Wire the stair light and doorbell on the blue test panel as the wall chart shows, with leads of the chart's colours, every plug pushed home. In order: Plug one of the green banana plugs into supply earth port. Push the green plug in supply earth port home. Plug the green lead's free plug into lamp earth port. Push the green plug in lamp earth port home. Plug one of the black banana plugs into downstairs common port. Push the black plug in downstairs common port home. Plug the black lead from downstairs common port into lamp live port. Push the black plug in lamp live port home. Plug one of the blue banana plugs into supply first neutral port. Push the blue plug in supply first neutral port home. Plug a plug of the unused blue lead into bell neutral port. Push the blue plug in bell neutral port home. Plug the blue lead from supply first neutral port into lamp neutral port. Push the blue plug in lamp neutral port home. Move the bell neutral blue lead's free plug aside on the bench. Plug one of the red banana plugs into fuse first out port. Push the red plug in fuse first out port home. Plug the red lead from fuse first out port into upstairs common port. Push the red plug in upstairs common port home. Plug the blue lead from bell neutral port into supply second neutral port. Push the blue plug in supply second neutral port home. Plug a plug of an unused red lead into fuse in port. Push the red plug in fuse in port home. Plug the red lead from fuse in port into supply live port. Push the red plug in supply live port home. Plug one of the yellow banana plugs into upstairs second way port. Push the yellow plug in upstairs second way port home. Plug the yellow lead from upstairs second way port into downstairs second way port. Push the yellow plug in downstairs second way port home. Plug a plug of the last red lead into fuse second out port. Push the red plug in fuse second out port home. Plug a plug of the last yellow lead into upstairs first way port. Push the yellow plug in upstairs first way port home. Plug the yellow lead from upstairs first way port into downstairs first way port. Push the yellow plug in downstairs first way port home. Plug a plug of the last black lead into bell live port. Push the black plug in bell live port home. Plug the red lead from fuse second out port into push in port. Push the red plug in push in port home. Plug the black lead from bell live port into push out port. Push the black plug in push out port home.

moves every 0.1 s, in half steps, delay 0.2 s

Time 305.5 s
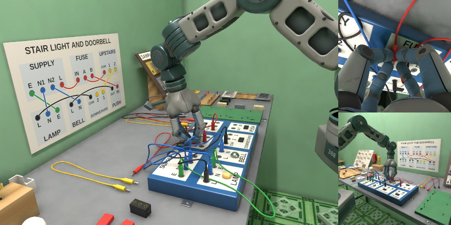C519 R515586429524597500571483569012t500485658i516500657m500516658r485500658e550488392

Rt500506500i495500500m500495500r505500500
Rt500506500i494500500m500495500r506500500
Rt500503499i498500499m500494499r506500499
Rt500502498m500493499r508500499
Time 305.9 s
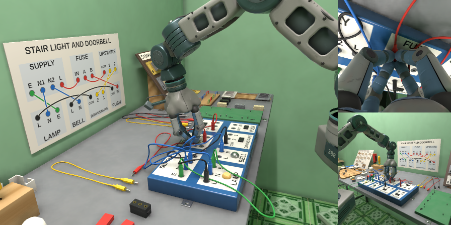C519 R515585429524597500571483569005t500488660i514500659m500512659r489500659e550488392

Rm500492499r509500498
Rm500492498r509500498
R500502500t500503498i496500498m500495498r506500497
Rt500508497i489500495m500489494r513500493
